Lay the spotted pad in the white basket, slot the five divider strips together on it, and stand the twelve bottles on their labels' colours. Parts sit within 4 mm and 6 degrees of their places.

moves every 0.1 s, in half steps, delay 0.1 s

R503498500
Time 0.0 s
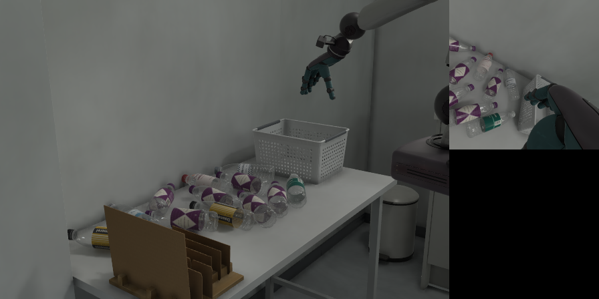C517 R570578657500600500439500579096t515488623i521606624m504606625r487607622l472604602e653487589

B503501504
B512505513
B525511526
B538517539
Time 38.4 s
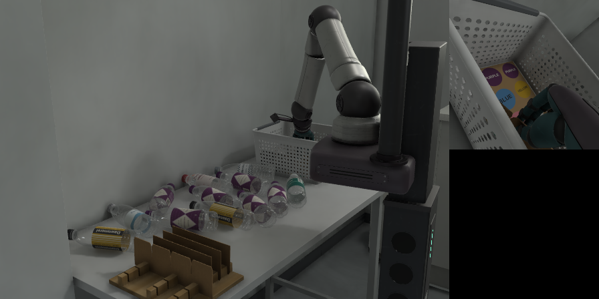C517 R569656742500600499520501598000t515540625i521555626m504554625r487550622l472550609e578525677

R498502489
R498502489t500502499i500499500
R499502492t500501500i500499500
Rt500498500i500502500m500502500r500502500l500502500
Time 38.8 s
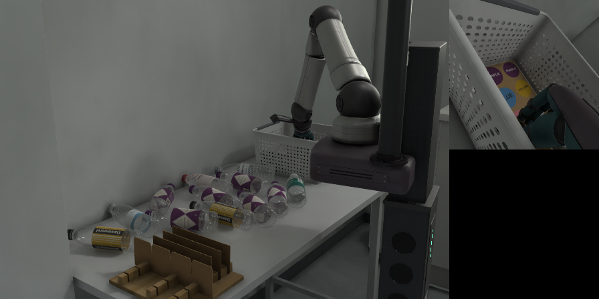C517 R568656741500600499521501598000t515540625i521555626m504554625r487550622l472550609e578525677

Rt500496500i500504500m500505500r500505500l500504500
Rt500490499i500509499m500510500r500509499l499511500
Rt500492499i500507499m500507500r501508499l500511500
Rr500508500
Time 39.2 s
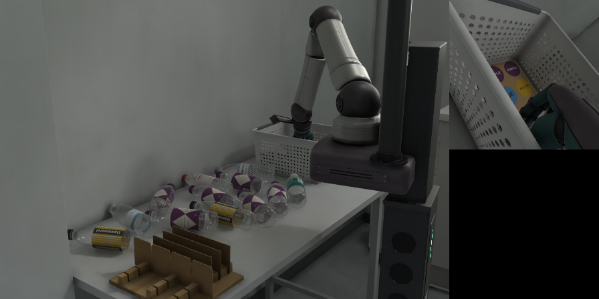C517 R568656741500600499520501598008t515536625i521559626m504559625r487555622l472554609e579525677

Rt500499500i500501500l501506500
hold
Ri500499500r500501500
hold
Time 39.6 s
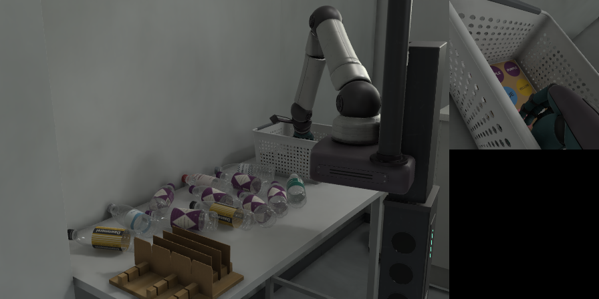C517 R568656741500600499520501598017t515531625i521563625m504562625r487562621l472565609e579525677

hold
R501478498t500498499i500502500m500502500r500502500l500502500
R501456498
R500432497t500499500
R501418496
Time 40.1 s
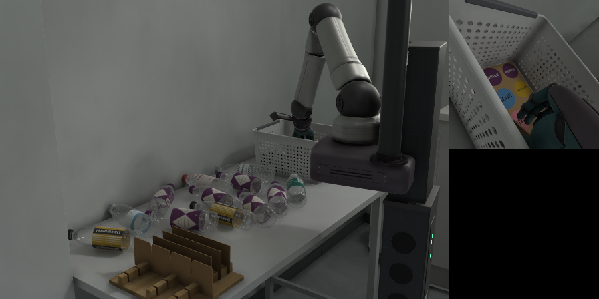C517 R568652741500600499520501598020t515529624i521564625m504564625r487564621l472567609e578523676

R502398497
R500380497e500426427
R491366489498496499500e541422421
R478368472496488499500e572424421
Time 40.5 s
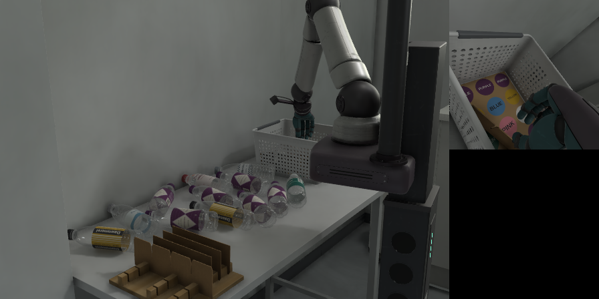C517 R568635741500600500521500598020t515530624i521565625m504564625r487565621l472567609e574513666

R457392446494476498500e567434422
R435422422491464499500
R418456404491456499500
R411480396490452498500
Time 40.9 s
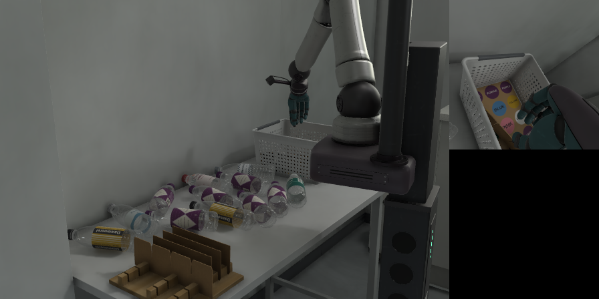C517 R560618732501600496507503600020t515530624i521565625m504564625r487565621l472567609e584501653

R409494392491450499500
R409500392491450499500
R410500391491450499500e508486474
R413500390492450497500e509490480
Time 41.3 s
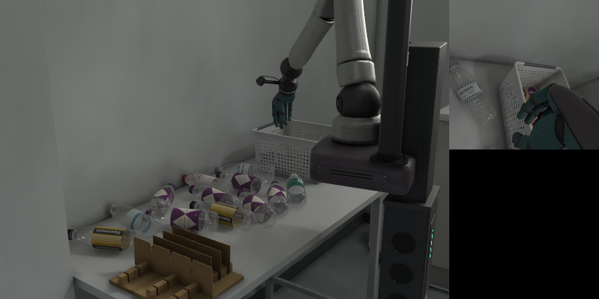C517 R545617715504600492479508597020t515530624i521565625m504564625r487565621l472567609e585497645

R416500387492450497500
R417500388494450498500
R418500387493450500500
R418500387493450500500
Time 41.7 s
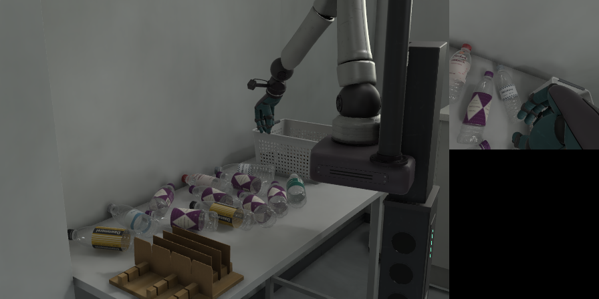C517 R531617697508599490452512587020t515530624i521565625m504564625r487565621l472567609e586495641

R421500383493450500500
R421500383494450501500e496502502
R425500381496450499500e493504507
R425500381497450500500e488506511
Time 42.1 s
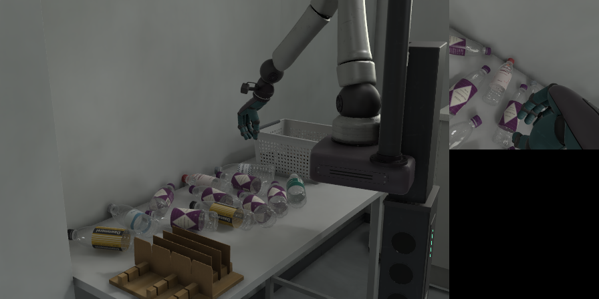C517 R518617677512599490430515569020t515530624i521565625m504564625r487565621l472567609e585494640

R427500381497450500500
R428500379496450502500
R431498379496450502500
R432498377496450502500
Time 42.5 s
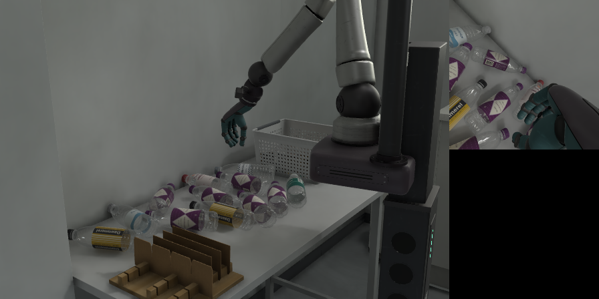C517 R505617658514599492413516546020t515530624i521565625m504564625r487565621l472567609e582495642

R435498376498452503500e461516524
R435500376498452503500e454520527
R438500376497450505500e449524528
R439500374497450505500e443526526
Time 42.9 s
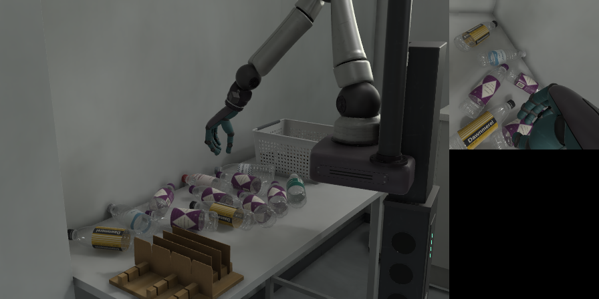C517 R494617637515599495403516520020t515530624i521565625m504564625r487565621l472567609e576497645

R440498373497450505500
R443498372497450505500
R446498372497450505500
R449498371497450508500
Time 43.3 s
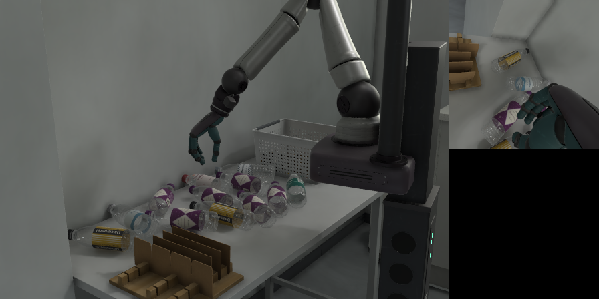C517 R484617617514599498401514491020t515530624i521565625m504564625r487565621l472567609e566502649

R449498371497450508500e420546513
R451498371497452508500e416552512
R451498371497452508500e413560510
R454498370496452509500e412564504
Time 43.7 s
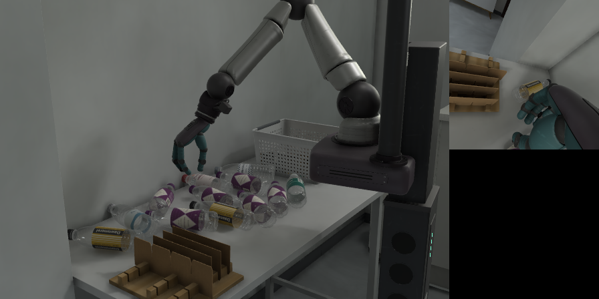C517 R475617595510599500408510463020t515530624i521565625m504564625r487565621l472567609e553509651

R457498370496450509500
R460500369496450509500
R460500369495452511500
R461506370495452511500
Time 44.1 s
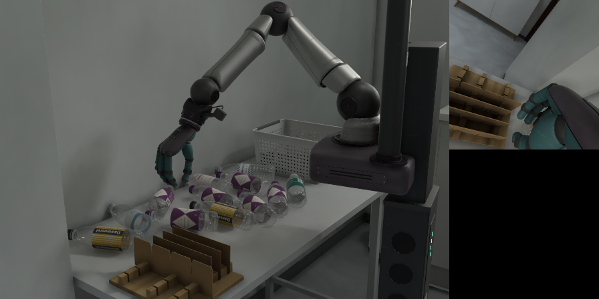C517 R467617573506600501422505438020t515530624i521565625m504564625r487565621l472567609e538520651

R464526377495454511500e408592467
R468554389496458509500e409604463
R476590415497468508500e422600462
R485614445497480505500e438588464
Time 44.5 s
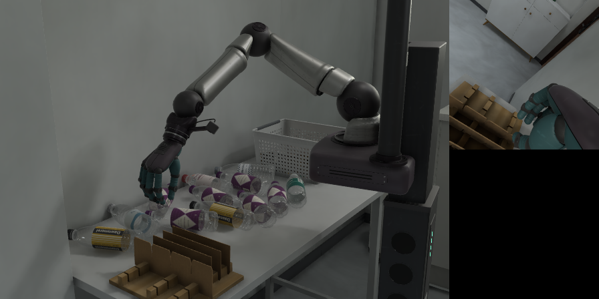C517 R460622553500600499440499420020t515530624i521565625m504564625r487565621l472567609e522535646

R495618472498490503500e456568469
R501602491e469554478
R503568500
R503534502
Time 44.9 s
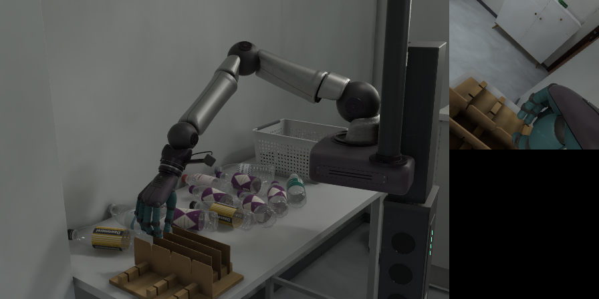C517 R459641548499600498446498416020t515530624i521565625m504564625r487565621l472567609e514547640

hold
hold
hold
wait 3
R502496504
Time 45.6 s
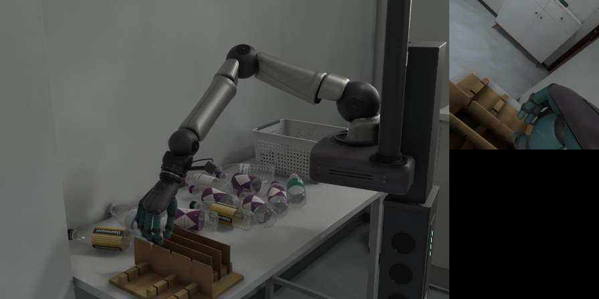C517 R459644548499600498446498416020t515530624i521565625m504564625r487565621l472567609e513549640

hold
hold
hold
hold
R503522502
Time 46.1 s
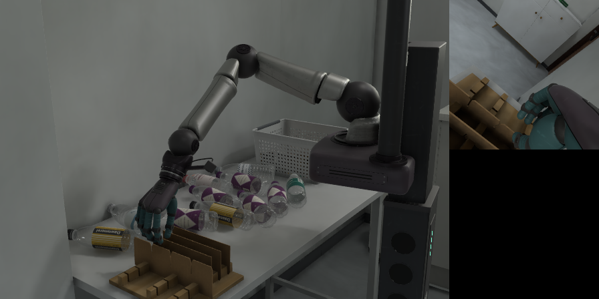C517 R458643548499600498446498416020t515530624i521565625m504564625r487565621l472567609e513549640

R503542502
R503560500
R501556498
R501540498
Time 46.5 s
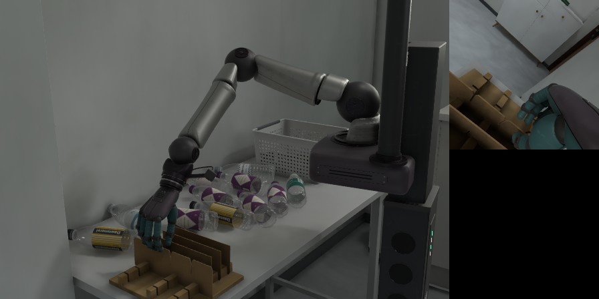C517 R458650548499600498446497416020t515530624i521565625m504564625r487565621l472567609e511552639

hold
hold
Rt500505500i500496500m500496500r500495500l500496500
hold
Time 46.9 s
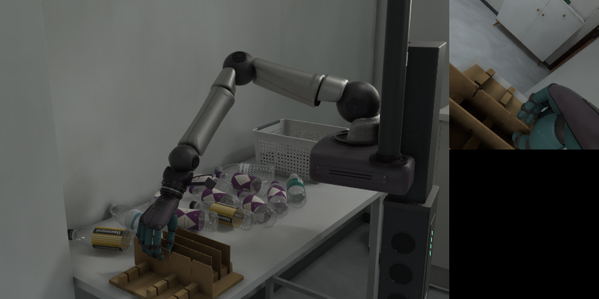C517 R458654548499600498446497416020t515530624i521564625m504564625r487565621l472567609e510554637

Rt500505500i500496500m500496500r500495500l500496500
Rt500505500i500495500m500496500r500495500l500496500
Rt500505500m500496500r500495500l500496500
Rt500505500i500495500m500496500r500495500l500496500
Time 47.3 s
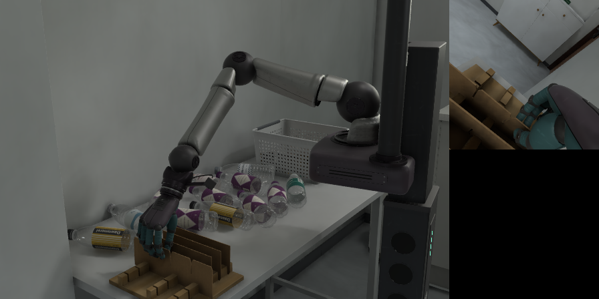C517 R458654548499600498446497416008t515536625i521559625m504559625r487558622l472561609e510554637

Rt500505500i500495500m500496500r500495500l500496500
Rt500505500i500495500m500496500r500496500l500496500
R504494501t500501500i500499500m500496500l501496500
R504478501t500503499i500498499m500501500r500496500l501494500
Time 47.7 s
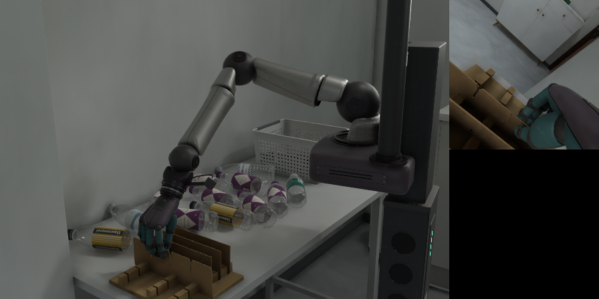C517 R458654548499600498446497416000t515540625i521555626m504554625r487552622l472556609e510554637

R504456501t501508497i499496498m500500499e510486514
R502430501r500498500
R502412501r501498499
R502394501r501497499
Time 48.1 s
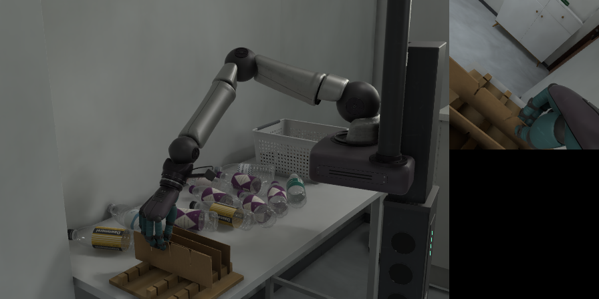C517 R458647548499600498446497416000t515541625i521555626m504554625r487550622l473551609e511552639

R503384500t500506498i500495499
R503390500e525460520
R504408501i500494498r500499499e520470517
R504440501e512484511
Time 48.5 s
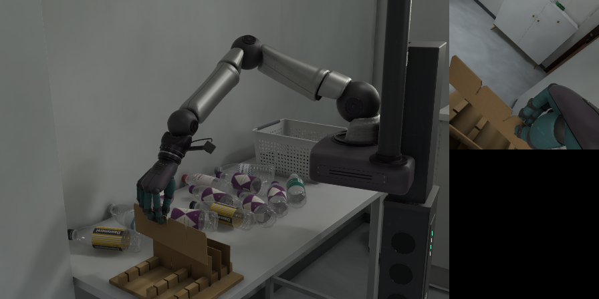C517 R458629548498600498446497416000t515541625i521555626m504554624r487549622l473551609e516543642

hold
hold
hold
hold
R503466502t500506498i500497499
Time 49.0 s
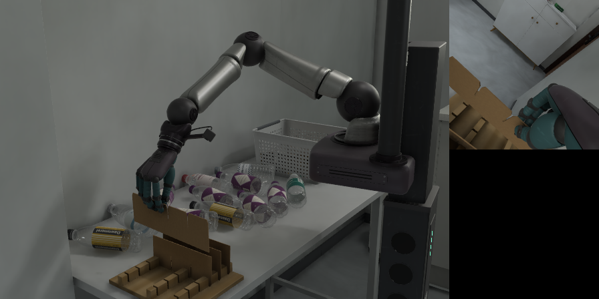C517 R458624548499600498446498416000t515540625i521554626m504554624r487550622l473551609e517541643

R504432508500502500500t500505498r500499500
R512400528500512500500
R521392554500522500500t499504499i500497499e566424532
R530410582500534500500e587410539
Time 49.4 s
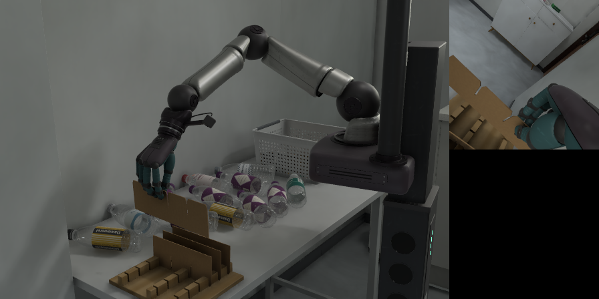C517 R459613550499600498443498418000t515540624i521555626m504554624r487550622l473551609e520537645

R537440604500542500500t499504499m500501500e601408537
R543470616500548500500e609404525
R544488621500550500500t500503499m500501501e610408511
R545496620500550500500e610412496
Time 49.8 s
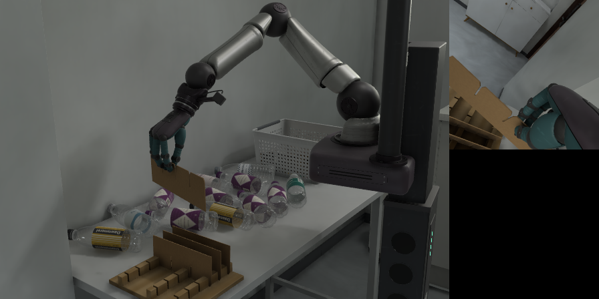C517 R465603567498600498425497434000t515540625i521555626m504555624r487550622l473551609e536521650

R545498620500550500500e607416483
R548500619500550500500i500498499e605422469
R548498619500550500500
R548500619501550498500
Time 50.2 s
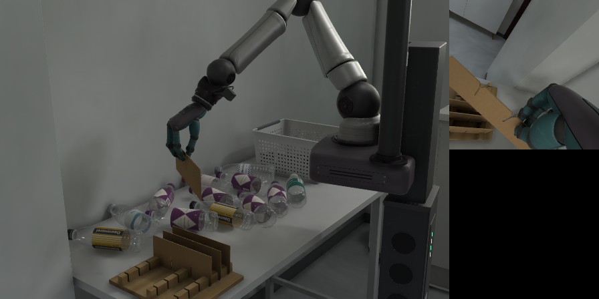C517 R472603587497600499409497458000t515540625i522555626m504555625r487550622l473551609e555507649

R549500618501550498500
R552500617501550498500
R553498616500550500500
R553498616500550500500
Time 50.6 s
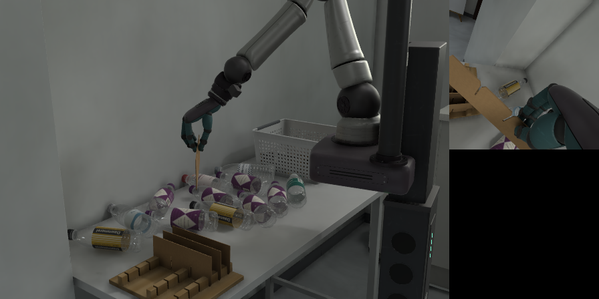C517 R480603607497600499401497486000t515540625i522555625m504555625r487550622l473551609e570496639

R554498614502550501500
R554498614502550501500e548476438
R557498613500550500500e539482444
R557498613500550500500e533486453
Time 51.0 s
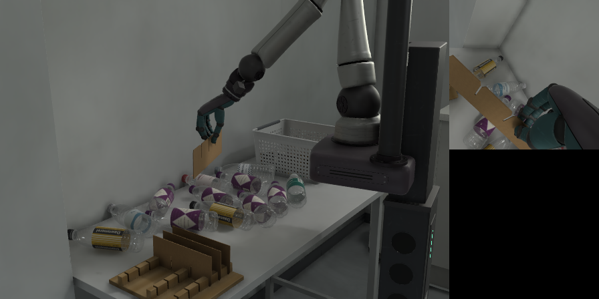C517 R488603626497600500401497515000t515540625i522555625m504555625r487550622l473551609e580490628

R560500613501550498500e525490454
R560498610501550498500e518492461
R561498611501550498500e513494468
R561498611500550500500e509496477
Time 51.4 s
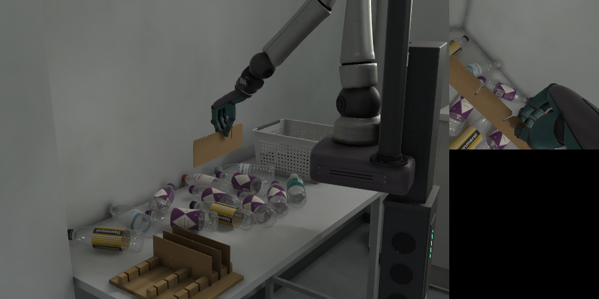C517 R498603644498600501409497542000t515540625i522555625m504555625r487550622l473551609e585489620

R564498611502550501500e506498485
R565498609502550501500
R566498608501552498500
R566498608501552498500
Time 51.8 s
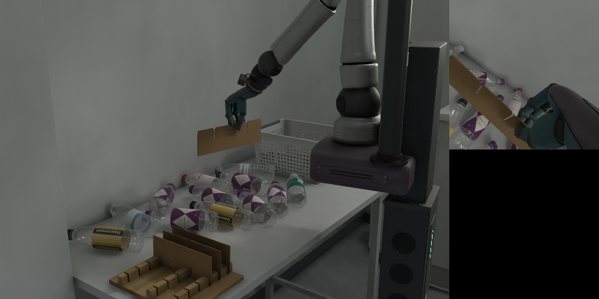C517 R508603663497600502425497566000t515540625i522555625m504555625r487550622l473551609e586488617

R566498608501550498500
R567498606502550501500
R570498605500550500500
R571498604500550500500
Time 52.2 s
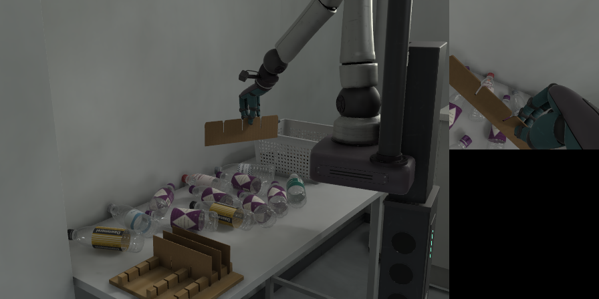C517 R519603680498600502448497585000t515540625i522555625m504555625r487550622l473551609e586488620

R573498605501550498500
R573500602503550500500
R573498602503550500500e499510543
R575498602502550501500
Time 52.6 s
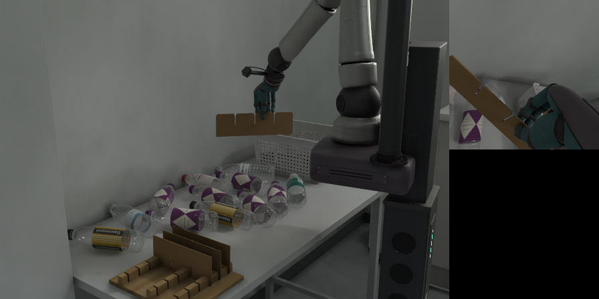C517 R531603698499600503474497597000t515540625i522555625m504555625r487550622l473551609e585489625

R577498603500550500500
R578498601500550500500
R576498600500550500500
R579498600501552498500
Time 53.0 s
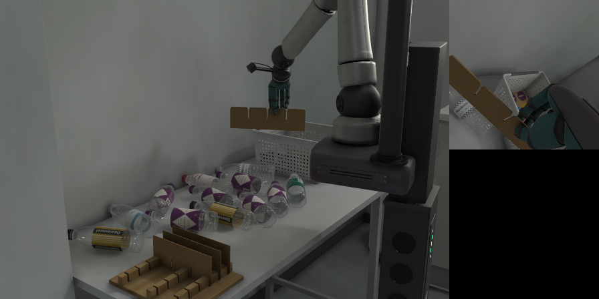C517 R543603715500600503503497600000t515540625i522555625m504555625r487550622l473551609e585492633

R580500598501552498500e500524559
R582500596501550498500e502526563
R582500596502550501500e504530564
R584498596500550500500e501532564
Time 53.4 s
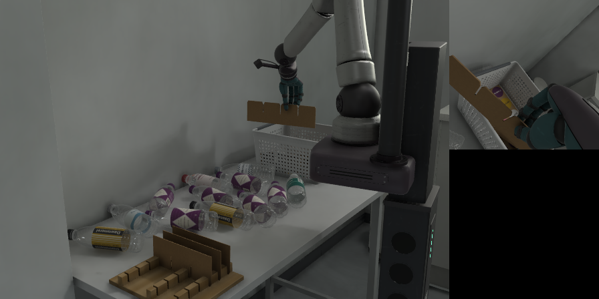C517 R556603731501600503532497595000t515540625i522555625m504555625r487550622l473551609e585495642

R585500594500550500500e500538566
R585504594501550498500e501544569
R584514593503550500500e500550573
R578540587503546500500
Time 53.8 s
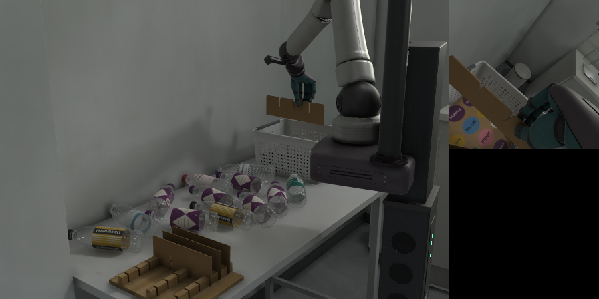C517 R570603747502600502557497582000t515540625i522555625m504555625r487550622l473551609e585501653

R571570577501540498500
R553604554501528498500
R533626530501518498500e483576573
R514636512e480574564
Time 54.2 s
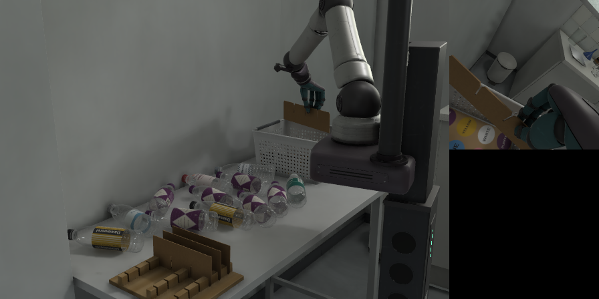C517 R581616760503600502574497568000t515540625i522555625m504555625r487550622l473551609e584512667

R506638502e480574557
R504624498
R504606498
R503584500
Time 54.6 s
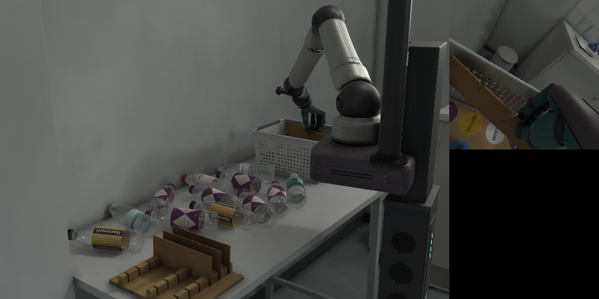C517 R583638761503600502575496566000t515540625i522555625m504555625r487550622l473551609e581525677

R503570500
R501546498
hold
R500504497
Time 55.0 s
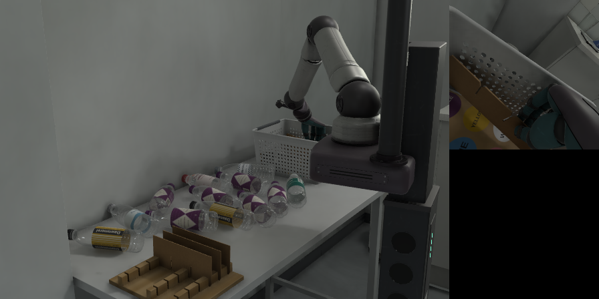C517 R583650761503600502575496566000t515540625i522555625m504555625r487550622l473551609e577533682

hold
R502498497
hold
hold
hold
R501498496
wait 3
R506510499496500502500
